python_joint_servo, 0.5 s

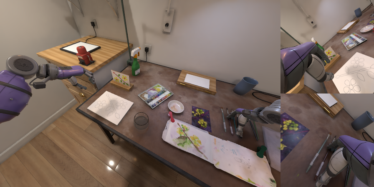R joints 98 110 -109 106 57 -35 56, 263 -576 27, -20 9 -98, 75 -62 -21, 96, tips 15 -12 123, 23 106 124, 6 106 125, -10 40 66. L joints 84 38 -39 80 89 -66 -39, 619 131 189, 13 -25 -96, -45 85 -28, 32, tips 15 -23 124, 21 -70 126, 4 -70 125, -13 -71 122. Torso joints 391. Base. Camera 176 -23 521, 66 -19 -72, -28 -96 0
right.servo_j([1.709, 1.921, -1.897, 1.849, 0.992, -0.612, 0.980])
right.gripper.move(0.096)
right.move_thumb(0.015, -0.012, 0.123)
right.move_index(0.023, 0.106, 0.124)
right.move_middle(0.006, 0.106, 0.125)
right.move_ring(-0.010, 0.040, 0.066)
left.servo_j([1.457, 0.655, -0.684, 1.401, 1.552, -1.146, -0.686])
left.gripper.move(0.032)
left.move_thumb(0.015, -0.023, 0.124)
left.move_index(0.021, -0.070, 0.126)
left.move_middle(0.004, -0.070, 0.125)
left.move_ring(-0.013, -0.071, 0.122)
torso.move(0.391)
base.move(0.000, 0.000, 0.000)

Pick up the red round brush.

right.servo_j([1.698, 1.856, -1.874, 1.748, 1.077, -0.597, 0.912])
right.move_index(0.024, 0.106, 0.124)
right.move_middle(0.007, 0.107, 0.125)
left.servo_j([1.459, 0.654, -0.685, 1.399, 1.551, -1.147, -0.686])
left.move_thumb(0.015, -0.024, 0.124)
base.move(0.000, 0.000, 0.001)
